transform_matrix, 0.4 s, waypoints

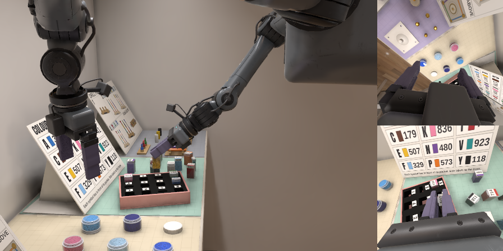R 537 -346 125, 76 26 -60, 33 -94 0, 14. L 483 166 265, 5 -19 -98, 88 -46 14, 94. Base. Camera 18 846 533, 31 -92 -24, -95 -32 -1
right matrix: 0.566 0.331 0.755 0.537 0.198 -0.944 0.265 -0.346 0.800 0.000 -0.599 0.125; gripper: 0.014
left matrix: 0.479 0.876 0.054 0.483 0.867 -0.462 -0.189 0.166 -0.141 0.137 -0.980 0.265; gripper: 0.094
base: 0.000 0.000 0.000

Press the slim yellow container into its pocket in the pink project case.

right matrix: 0.527 0.478 0.703 0.527 0.288 -0.878 0.382 -0.339 0.800 0.001 -0.600 0.117; gripper: 0.007
left matrix: 0.479 0.876 0.054 0.483 0.867 -0.462 -0.188 0.167 -0.140 0.137 -0.981 0.265
